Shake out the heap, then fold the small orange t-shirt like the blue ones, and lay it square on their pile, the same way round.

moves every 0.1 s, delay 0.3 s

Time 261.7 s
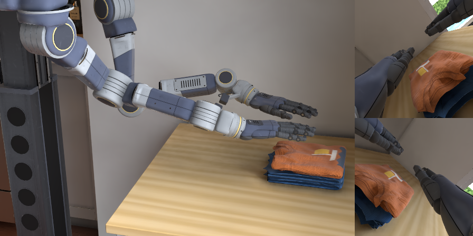C521 R565650573551586503586449504030t556604574i527644597m504655600r482645598l460621587e452614607 L576650612543586474427550546030t556396575i527357597m505347602r483355597l461379588e463637643

R468487502500498502500t496501500 L470487515501501502500
R473489502500497502500t497501500 L475488512501501501500
R478490501t502499500 L480490509501501501500
R486494500500499501500t502499500 L487494506
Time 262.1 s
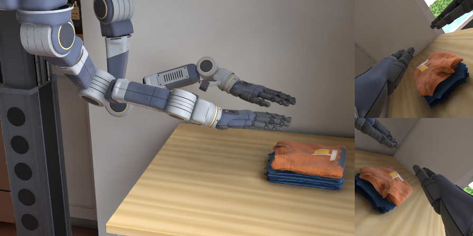C521 R551644574549587504587451507031t557604574i527644597m504655600r482645598l460621587e441615611 L563644618541587474426549547030t556396575i527357597m505347602r483355597l461379588e452640653

R494498500 L494498502500501501500
hold
Rl500502497
L499499500
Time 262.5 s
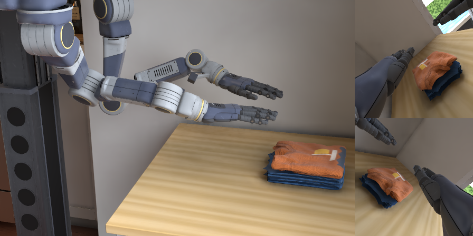C521 R541640575547588505588453510031t555604574i527644597m504655600r482645598l460622587e434615613 L554640623540588475426547548030t556396575i527357597m505347602r483355597l461379588e447640658

R499499500
L499499500l500500499
Lt512509505i499505506m500503503r500501501
Lt523535522i497516516m499514512r501507507
Lt511565540i496525521m499528519r502516514l503503503
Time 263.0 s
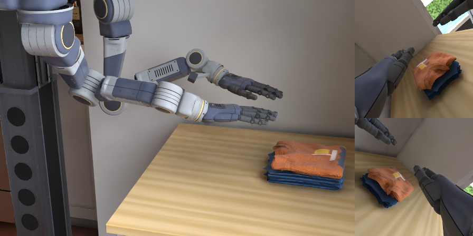C521 R541640575547588505588453510031t555604574i527644597m504655600r482645598l461621587e434615613 L554640623539588474426547548030t556396575i527357597m505347602r483355597l461379588e447640658

Lt475586544i496531520m499533516r503524517l507507507
Lt445580528m500526510r503523514l509509508
Lt452552510i498511505m500517505r502516508
Lt470526498i499503501m500511502r502514506l504506504
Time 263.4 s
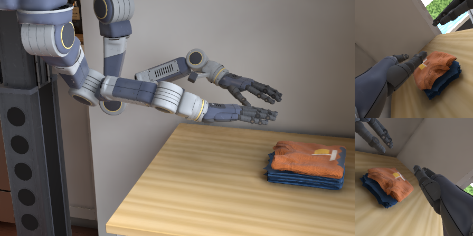C521 R541640575547588505588453510031t555604574i527644597m504655600r482645598l461621587e434615613 L554640623539588474426547548046t577429596i524372613m504362615r484363605l462382592e447640658

Lt488511497l502505503
Ri500499501l500501498 Lt493505498
Rt512491505i499494506m500498502 Ll501502502
Rt523465522i497486514m500489511r501494506l500501499 Ll501502502
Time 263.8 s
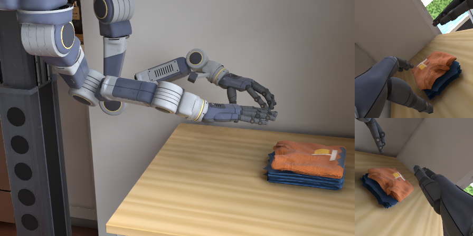C521 R541640575547588505588453510031t555604574i527644597m504655600r482645598l461621587e434615613 L554640623539588474426547549096t522508625i521394624m504391625r487388620l471392600e447640658

Rt512435539i495472522m500468521r503483515l503497504 Lt499500500
Rt476414544i495471520m499460520r504475517l507491509 Ll500499500
Rt445419529r504472516l509488511
Rt452448510i499489505m500484504r502485508
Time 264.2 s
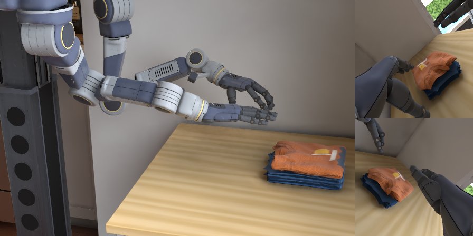C521 R541640575547588505588453510036t568593581i526637604m504651605r482643599l461621588e434615613 L554640623539588474426547549096t516512623i521396625m504394625r488393622l472396602e447640658

Rt469473498i500495502m500492501r501488505l504495504
Rl502495504
Rt492496498
hold
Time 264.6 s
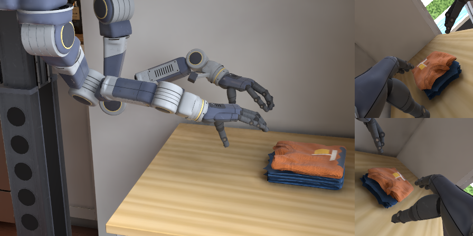C521 R541640575547588505588453510096t530498626i521609623m504611625r487613620l470610598e434615613 L554640623539588474426547549096t515512623i521396625m504394625r488393622l472396602e447640658

Rt498499500
hold
hold
hold
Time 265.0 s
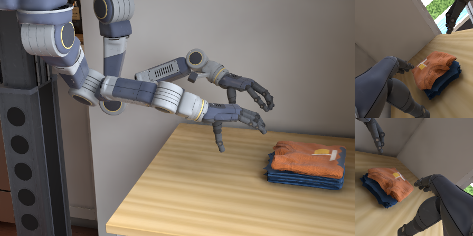C521 R541640575547588505588453510096t516488623i521606624m504607625r487607622l471605602e434615613 L554640623539588474426547549096t515512623i521396625m504394625r488393622l472395602e447640658

hold
hold
hold
hold
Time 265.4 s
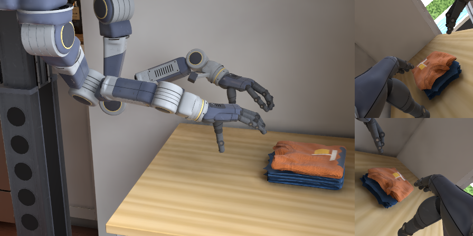C521 R541640575547588505588453510096t515487623i521606624m504607625r487607622l472605602e434615613 L554640623539588474426547549096t515512623i521396625m504394625r488393622l472395602e447640658

hold
hold
hold
hold
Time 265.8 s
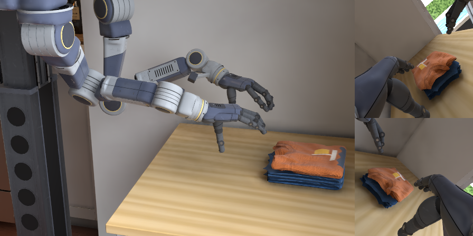C521 R541640575547588505588453510096t515487623i521606624m504607625r487607622l472605602e434615613 L554640623539588474426547549096t515512623i521396625m504394625r488393622l472395602e447640658

hold
hold
hold
hold
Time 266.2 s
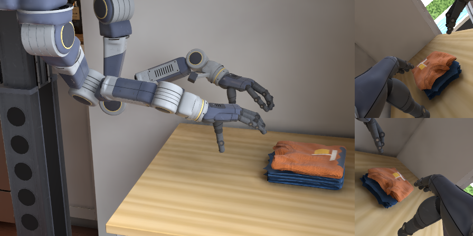C521 R541640575547588505588453510096t515487623i521606624m504607625r487607622l472605602e434615613 L554640623539588474426547549096t515512623i521396625m504394625r488393622l472395602e447640658

done
